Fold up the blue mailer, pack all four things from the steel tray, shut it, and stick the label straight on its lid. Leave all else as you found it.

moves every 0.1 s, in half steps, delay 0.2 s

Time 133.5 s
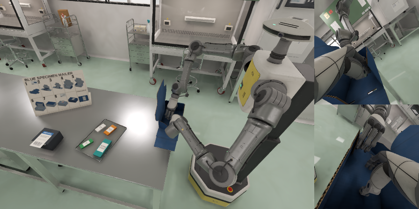C542 R536722463499600500455500411069t512508634i525594636m507593635r489594631e581615542 L544716437510590543478544413000t519447631i526442636m505455630r489445631e579671323

Ri500499500 Lt503472482i493526487m500500499
Lt503473484i493525488m500499500
Lt503471482i493526487m500501500
L494492501504498498500t504468479i492528485m500502499
Rt501504500m500508502 L471478505513490496500t504470481i493527486m500501499
L459462502518488496500t503473484i493525488m500499500
L467448491513492498500t503471482i493526487m500501500
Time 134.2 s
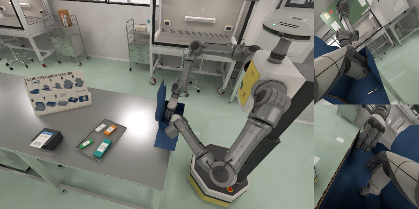C542 R536722463499600500455499411069t512508634i525593635m507593635r489594631e581615542 L543716437511589543478545413000t519446631i527442637m505456630r489445631e579671323

L477438484t504468479i492528485m500502499
L482434482t504470481i493527486m500501500
L488446484t503475484i493525488m500499500
L494472492502500499500t503475484
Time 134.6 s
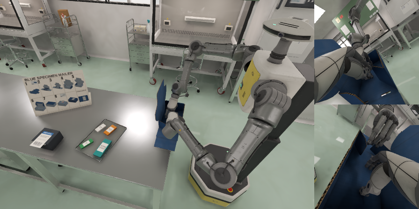C542 R536722463499600500455499411069t512508634i525593635m507593635r489594631e581615542 L536705436509585552485553416000t519446631i526441637m506456630r489445631e578669321

Ri501499500 Lt503472483i493526487m500501500
L501500502t504470480i492528486m500502499
Lt503471482i492527487
Lt502477486i493524488m500499500
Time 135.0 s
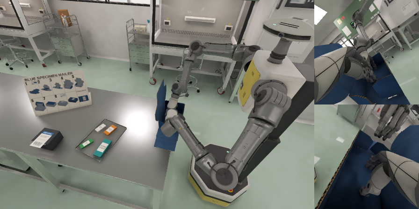C542 R536722463499600500455499411069t512508634i525593635m507593635r489594631e581615542 L534698433509585552485553417000t520445631i527441637m506455630r489445631e577666319

Lt502481489i494522490m500498501
Ri499500500m500508502 L500502500t502478487i493523489
Lt503471481i492527486m500501499
L500500500t504468479i492529485m500502499
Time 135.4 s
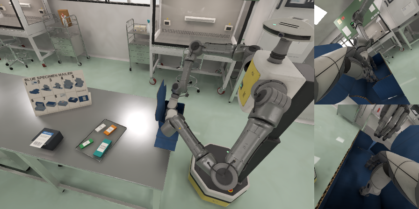C542 R536722463499600500455499411069t512508634i526593635m507593635r489594631e581615542 L534698434509585552485553417000t519446631i527442636m506455629r489445631e577666319

Rm500509502 Lt504468479
Ri500501500 Lt503473483i493526487m500500501
Lt502479488i493523490m500498502
Lt502480489i494522490
Lt502480489
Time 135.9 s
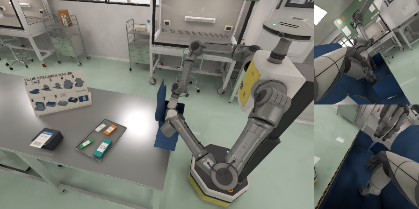C542 R536722463499600500455499411069t512508634i525593635m507593635r489594631e581615542 L534698434509585552485553417000t520445630i527441637m506456630r489445631e577666319

Lt502480489
Lt502478488i496525489m500499500
L502498499497494499500t502479488i496524489m500498500
L506494499495480498500t500491495i498515494m501492503r499497500
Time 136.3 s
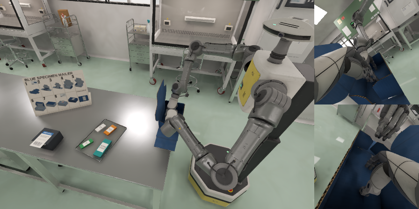C542 R536722463499600500455499411069t512508634i525594635m507594635r489594631e581615542 L534698434509585552485553417000t519446631i524440637m506455630r489445631e577666319

L513488498495468498500t499504501i498507497m501489505
L515486499495464498500t497514504i499497499m501487505r500494500
L515484499495462498500t498511503i499501498r500498500
Rm499509501 L515484499495462498500t498513503i499498499m500488503r500496500
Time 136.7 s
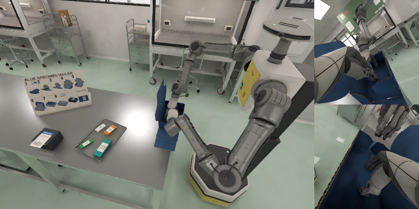C542 R536722463499600500455499411069t512508634i525594635m507594635r489594631e581615542 L535697433504586550497550414000t519447631i526440637m506452631r488442631e580665315

L514484502495462498500t499506502i500499500m500494502r500499500
L514486502495462498500t499506500i500495500m500494500r500495500
L513486500493462499500t500503500i500498500m500498500r500497500
L511484499493462499500t499505500i500495500m500495500r500495500
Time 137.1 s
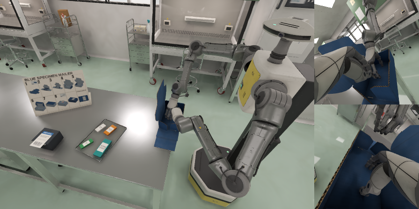C542 R536722463499600500455499411069t512509634i525594635m506594635r489594631e581615542 L537694433492589546522546414005t517460634i525439635m506439635r488438631e591672314

Ri500499500 L511486499493462499500t500502500i500498500m500498500r500498500e562570568
Rt500503500m500509502 L511486499493462499500t499504500i500496500m500496500r500496500
L513486500493462499500t500502500i500498500m500498500r500498500
L513486500492462497500t499505500i500495500m500495500r500496500
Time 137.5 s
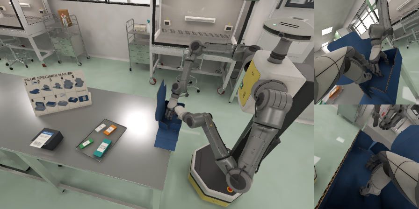C542 R536722463499600500455499410069t512509634i525594635m506594635r489594631e581615542 L540691432482591538546542421014t516465634i525434635m507434635r488433631e605687326

L511484499492462497500t500502500i500498500m500498500r500498500
L512486501492462497500t499505500i500495500m500496500r500495500
Rt500502500 L513492494495462498500t500502500i500498500m500498500r500498500
L513502476496462500500t499505500i500495500m500495500r500495500
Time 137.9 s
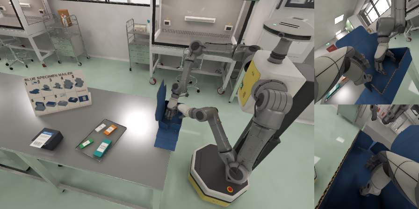C542 R536722463499600500455499411069t512509634i525594635m507594635r489594631e581615542 L542687431475593527567537435023t515469634i525430635m507430635r488430631e613697342

Rt500502501m499508502 L511514459496462500500t499507500i500493500m500493500r500493500
L512522447498462501500t498509499i500491500m500491500r500491500
L512526441499462503500t498510499i500490500m500490500r500490500
L513526438499462503500t498511500i500490500m500489500r500490500
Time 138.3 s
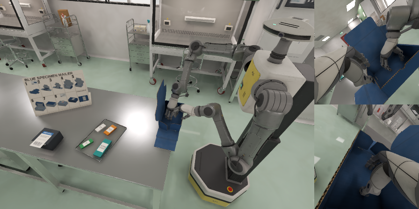C542 R536722463499600500455499411069t512509634i525594635m507594635r489594631e581615542 L544688426469594517583535456033t515474634i525424635m507424635r488424631e624702353

L511528439498462501500t498511500i500489500m500489500r500489500e568498503
Rt500501500m500508502 L511528439498462501500t498511500i500489500m500489500r500489500e546494485
L510528442501462502500t498511500i500489500m500490500r500489500e547492486
L510528451506464504500t498511500i500490500m500490500r500490500e553492499
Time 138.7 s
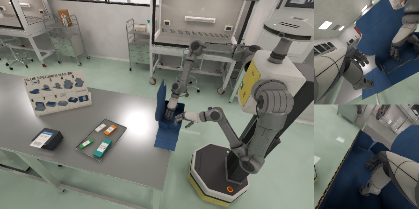C542 R536722463499600500456500410068t512509634i525593635m506594635r489594631e581615542 L546693413464593507591536481060t512487634i525411635m507411635r488410632e641702354

L508524465508470503500i500493500m500493500r500493500e541494498
L506514484
Rt500501500 L502504495500496500500
hold
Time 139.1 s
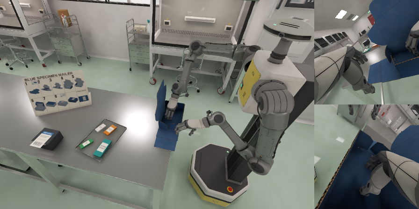C542 R536722463499600500455499411069t512509634i525593635m506594635r489594631e581615542 L548698402462592502592538506087t510501634i525398635m507398635r488397632e650700352

Rt500501499
L500504500504496503500
L503516496513486505500e521496497
Rt500501500 L506526490523476507500e527492487
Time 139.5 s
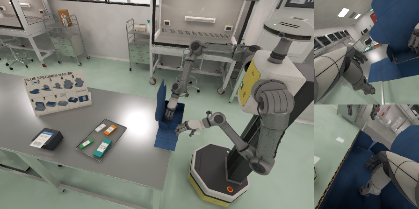C542 R536722463499600499455499411069t512508634i525593635m506594635r489594631e581615542 L548699402461592501592538508089t510502634i525397635m507397635r488396632e651700352

L508528489526474508500e527490483
L508530489526474508500e524490486
Rt500501501 L508530489526474508500e531492500
L507528492526474508500e523492498
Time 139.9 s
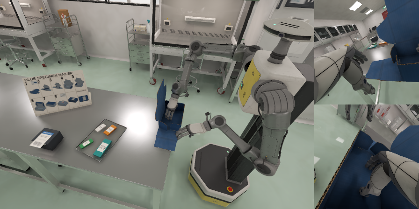C542 R536722463499600499455499411069t512508633i525593635m507594635r489594631e581616543 L550704401456589509587540530089t510502634i525397635m507397635r488396632e656699351

L507528492526474508500e519494498
L506530490526474508500e520494504
L506530490526474508500e513496498
L507530492525474506500e504498494
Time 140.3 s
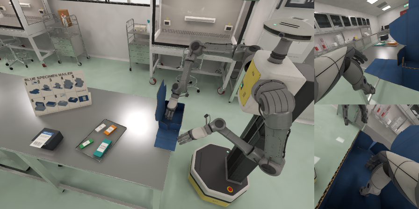C542 R536722463499600499455499411069t512508634i525593635m507594635r489594631e581615542 L551711399448584517576536554089t510502634i525397635m507397635r488396632e662697350

L509530491525474506500e497498490
L507530492526474508500e505500502
L507530492526474508500e504500505
Rm500509501 L508530494526474508500e498502501
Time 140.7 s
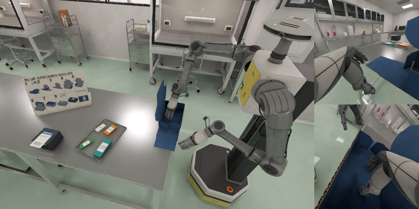C542 R536722463499600500455499411069t512508634i525593635m507594635r489594631e581615542 L552717397440577522561527574089t510502634i525397635m507397635r488396632e664696349

L508530494525474506500e501502506
Rt500500501 L507528492525474506500e495504503
Rt500499500 L507528492526474508500e495502503
L507530492526474508500e506502517
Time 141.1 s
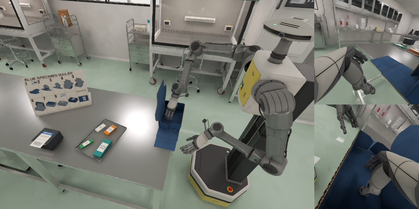C542 R536722463499600500455499411069t512509634i525593635m507594635r489594631e581615542 L554723396431569523544514589089t510502634i525397635m507397635r488396632e664696350

L508530494525474506500e514502529
Ri500501500 L506528495523476507500
L501524497520478506500
Rm499508502 L488518499517484503500
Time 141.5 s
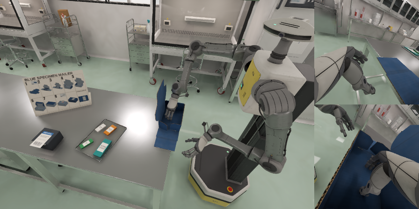C542 R536722463499600500455500411069t512509634i525593635m507594635r489594631e581615542 L555729394423560521525498597089t510502634i525397635m507397635r488396632e665696353

L473510504
L469502508502498499500
L480500505
hold
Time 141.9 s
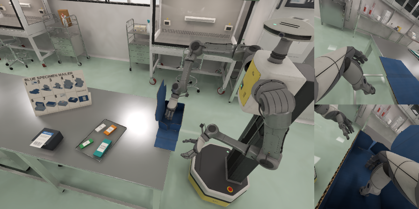C542 R536722463499600500455499410069t512508634i525593635m506594635r489594631e581615542 L551732395419556520516489598089t510502634i525397635m507397635r488396632e664698359

hold
Rm500508502
hold
L492498502
L472498507
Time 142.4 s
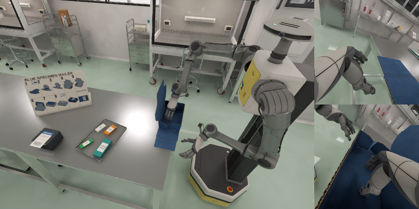C542 R536722463499600500455499410069t512508634i525593635m506594635r489594631e581615542 L550732395420556519516489598089t510502634i525397635m507397635r488396632e662699360

L456500510
L452500510e453516514
L457490507498502501500e457512503
L471464499492510502500
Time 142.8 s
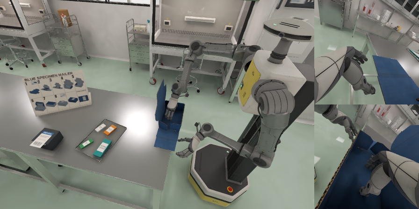C542 R536722463499600500455499411069t512508634i525594635m506594635r489594631e581615542 L543732397419556519516489598089t510502634i525397635m507397635r488396632e658700362

L482448495487518504500
L486448498483522506500t500499500
Rt500499500 L487452504478526506500
L486458509477526507500
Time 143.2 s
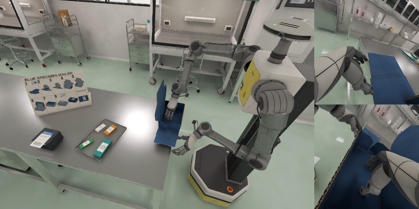C542 R536722463499600500455499411069t512509634i525594635m506594635r489594631e581615542 L537725397420556523525497597090t510503634i525397635m507397635r488396632e651702360

L489460514478526510500e475494457
L492462520478524510500e473494458
Rt500498500m502507502 L493464521480524510500
L492464524480524510500t499505499
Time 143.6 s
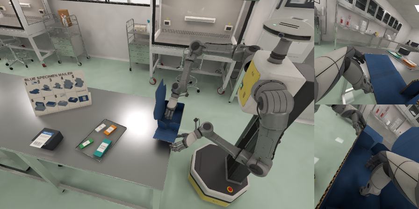C542 R536721463498600498455498411069t512509634i525594635m505594635r489594631e582615543 L534717399422556527543517589086t511499634i525397635m507397635r488396632e647701350

L492466529480524510500
L492466530481524507500t499507498
Ri501502501m502509502 L492464535481524507500t499508498
Rt500501500i501504502m502509502 L494466538479522508500t499508498
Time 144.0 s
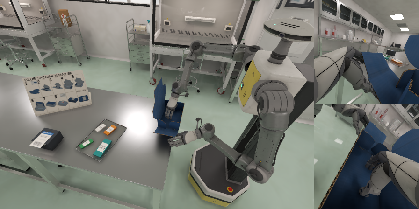C542 R535720463498600496455496411069t511507634i524591634m506593635r489594631e583616545 L533711402423556531556537574084t511497634i525396635m507397635r488396632e642698341

Ri501506502 L496468542479522508500t499507499e464496486
Ri502510502m501511502 L497468544481520507500e463496487
Rt500501500i502514502 L498470546482518504500
Ri503518501m500512501 L498470546482518504500t500497501i501501500
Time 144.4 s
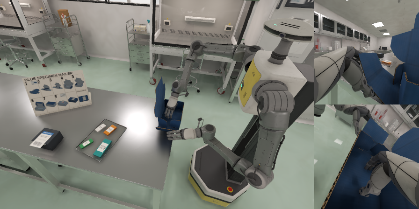C542 R535719463497600496455495411064t512507634i523583635m507591635r489594631e583616545 L532707407425557533565555552095t509507632i525396635m507397635r488396632e635696333

Ri504522501 L497468550482518504500t501494501
Ri505526500m500513501 L499470554482518504500t501494501
Ri505528500 L501472557482518504500t501488502i500503500m500502500r500503500
Ri506531499m500513502 L501474562483516506500t501483503i500506501m500503500r500506500
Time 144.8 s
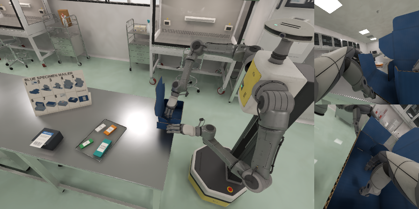C542 R535719464497600496455495411062t512508634i523580635m507592635r489594631e583616545 L532703413427560534568568527098t509511632i525397635m507397635r488396632e628693328

Ri507532499 L498474556488510503500t501478503i500507501m500504500
Ri507533498m499512502 L497478539500502500500t502476504e481512525
Ri505518498m499503500 Lt501492501i501495499m500496500r500494500
R503498501498500501500t499496501i497494501m499497499r500505500 L503498496498500501500t499506499i500493499m500496500r500494500
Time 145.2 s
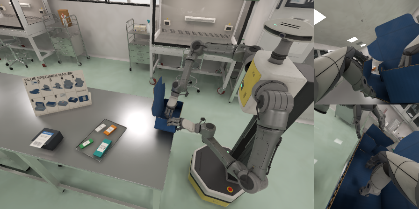C542 R536722464499600496455496411080t512507634i527605635m507603637r489594631e584616546 L533699422429561534567574505083t510500634i524402636m507400635r488401632e621691325

Rt499495500i496488502m500496499
R501500502i497490501m500497499 Li500499500
Rt499496500m500498500 L502500499
Ri499498500
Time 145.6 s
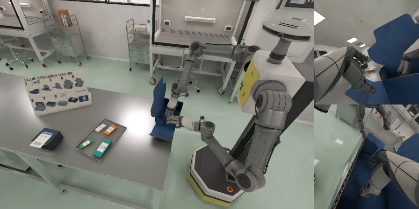C542 R536722463499600496455496411081t511504634i526602635m506601635r489599631e583617545 L532699422429562533567574505088t510501634i525396635m507397635r488396632e619691326

Rt500501500i499497500m500498500r500497500 L504498498500502500500t500498500i500503500m500502500r500501500
R503498501t500503500i500494501m500495500r500495500 L506494495493514499500i500502500m500501500r500504500
R502498499501500502500 L511490490486528498500t500490501i500506501m500503500r500507500
R502496495t501504500i500497500m500496500 L512488488483534497500t500499500i500502500m500502500r501500500
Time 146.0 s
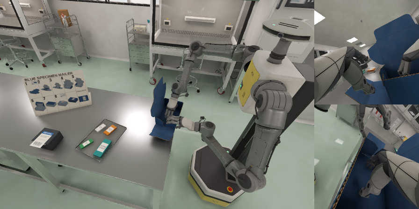C542 R536722463499600497455497411079t511503634i525598635m506599635r489597631e583617544 L533699422429562534567574503086t510500634i525398635m507398635r488396632e619691326

R502494495502500499500 L511486486483534497500t500498500i500505500m500505500r500501500
R503494496i500499500 L512486488483534497500t501497499i500506499m500507500r500504500
R503494496503500501500t500510500i500494500m500496500 L514486487483534497500t501492500i500509500m500509500r500508500
R503496496t500501500i500501500m501500500 L512486488483534497500t502490500i500510500m500510500r500510500e452424447
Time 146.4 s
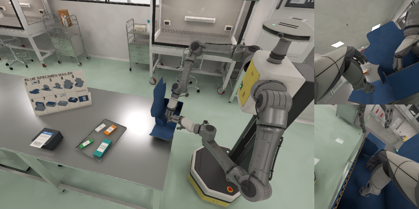C542 R536721462500600498455498411070t512507634i525593635m506594635r489594631e582616543 L535697419440568542566572477077t511496634i525403635m507402635r489400632e613680312

R503496496i500502500m500501500 L511486490483534497500t502490500i500506500m500511500r500510500e451422453
R503496496502498499500 L511486490483534497500t502490500i500505500m500511500r500511500e454422460
R505494493 L511486490486532498500t501492500i500505500m500505500r500505500e460428468
R517496481t500499500 L507492492490520498500t500498500m500504500r500505500e473452480
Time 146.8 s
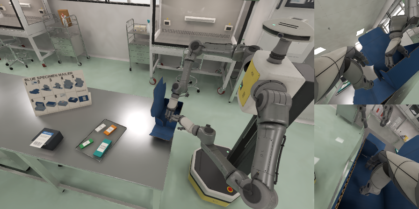C542 R536721461499600499455499411068t512510634i525593635m507593635r489594631e581614542 L538694417453575546558566452053t513484634i525414635m507415635r489413632e603664301

R530498470500496500500 L505496497495508498500t500498500i500505500m500503500r500505500
R534498466501494502500 Lt500499500i500502500m500501500
R537498467 L500498500500504500500t501489498i500506499m500503499r500505500
R533500477500496500500 L495500498500510500500t500499500i500501500m500501500r500502500
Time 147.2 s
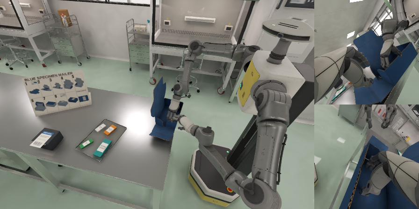C542 R540720456500600500457500410069t512509634i525593636m506594635r489594631e580614540 L539693416460579547552561441042t514479634i525420635m507421635r489420632e598653296

R528498489500494500500 L491502495499514498500t500499500i500503500m500504500r500504500
R529498495500494500500 L491502495497518499500t500498501i500505501m500507501r500507500
R528500498500496500500 L490502494497518499500t500497500i500504500m500504500
R526500499499496498500 L490502494497518499500t501496500i500504500m500505500r500506500
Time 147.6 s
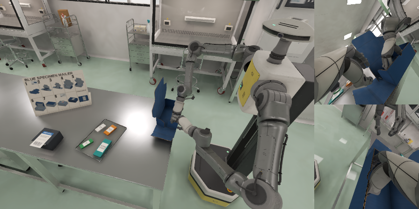C542 R547720452499600500460500408069t512509634i525593636m506594635r489594631e579615539 L538694415464579549548561436035t514475634i525423635m507424635r489425632e598652295

R518498505499496498500 L487506495497520499500t501496500i500505500m500505500r500506500
R492498530500500500500 L471514500499524498500m500505500r500506500
R470500557500504500500 L456522506499528498500t501497500i500505500m500505500r500506499
R458500569498506501500 L451524508500530500500t501497500i500505500m500505500r500506499
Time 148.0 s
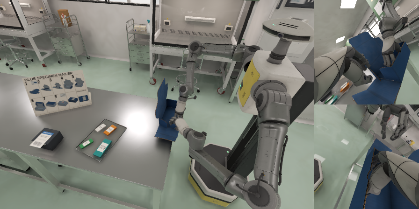C542 R551720452500600500463500407069t512509634i525594636m506594635r489594631e580615541 L535695414473581552538559429023t515470634i525430635m507431635r489434632e601656296

R458498565498506501500 L455522508500528500500t501496500i500505500m500505500r500506500e465540548
R475498541500504500500 L474512506500516500500i500505500m500505500
Lt501496500i500505500m500505500r500504500
Lt501496501i500505500m500505500
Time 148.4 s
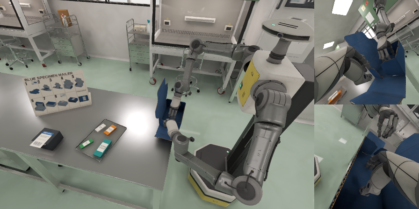C542 R541720466499600499459499409069t512508634i525593636m506594635r489594631e584613546 L525700415485580557522559423013t516466634i525436636m507438635r489441631e597667306

Li500506500m500505500
Lt501495500i500506500
Lt501494500
R499500503 Lt501494500
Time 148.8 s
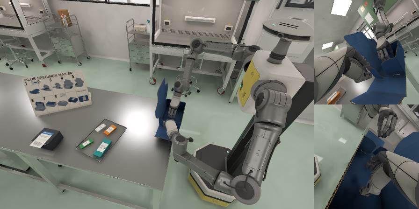C542 R542720466499600500459500409069t512508634i525593636m506594635r489594631e584612547 L525700415485581557522559422002t516462635i525442636m507444636r489444631e596667307

R500500504 L504498503t500497499i500502499m500501499
Lt501486495i498508497m500504498
L504498503t503474488i496515493m499508496
Lt506457474i494525486m499513493
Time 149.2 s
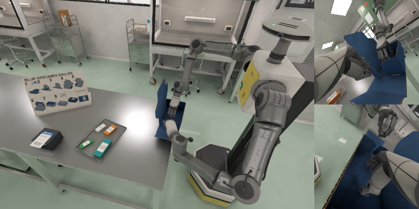C542 R541720467500600500459500409069t512508634i525593636m506594635r489594631e584612547 L525701415485581557522559422000t517456635i525445636m507445635r489444631e596667307

Lt506458474i495526485
R502502504 L500504504500504500500t505461475
R499508507500504500500 L492516511500508500500t505465477m501502499
R496512511 L486528513500512500500t504466477
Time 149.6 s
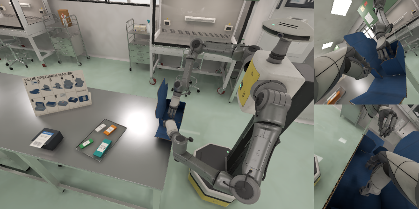C542 R541720467500600500459500409069t512508634i525593636m506594635r489594631e584612547 L525701416485581557522559422000t519448632i526442636m505457629r489445631e596667307

R494512512500504500500 L485530514500514500500t503470482i493526487m500499501
R494512512500506500500 L485530514501512502500t501483492i496518493m500495503
R494518514501506502500 L485530514503512501500t501481490i495519491m500496502
R496522515501504502500 L487530524502514499500t502477487i492521490m500498501
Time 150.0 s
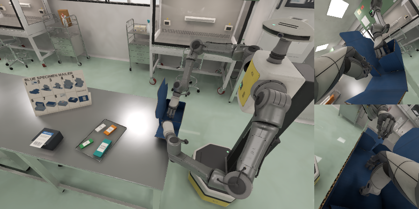C542 R540722468500600500456499410069t512509634i525594636m507594635r489594631e585614547 L522707418490580559514560421000t519447631i527442636m506457629r489445631e592671313

R497522512 L494526543500516500500t503475486i492522490m500500499
R497524512500502500500 L504520560500516500500t504470481i493527486m500502499
L517512567500518500500t503471481
Rt500498500m499499501 L527504569498518501500t503473483i492526487m500500501
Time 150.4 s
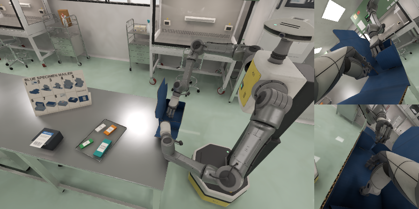C542 R539722469499600500454499411069t512509634i526594635m507594635r489594631e585615548 L521713425497579561505561421000t519446631i527442637m506456629r489445631e586676322

Ri499498500 L532500571492514502500t503475485i493525488
Ri498498500 L528498567485504501500t502477486i493524488m500499500
L516496557479488499500t502477487i493523489m500499500e468480507
L500496547478476500500t502476486i493524489e460468499
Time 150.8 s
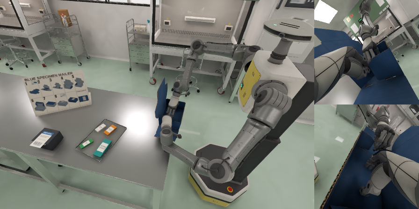C542 R539722469499600500453499411069t512509633i526594635m507594635r489594631e585615548 L527714440503581558496558419000t520445631i527442637m506456630r489445631e579677330

Rt500498501i499498500 L483496539478474500500t503472482i492527487m500501500
Rm499499502 L478496528484478499500t503472482
L486496513493488499500t503475484i493526487m500500501
Lt502479488i493523489m500498501
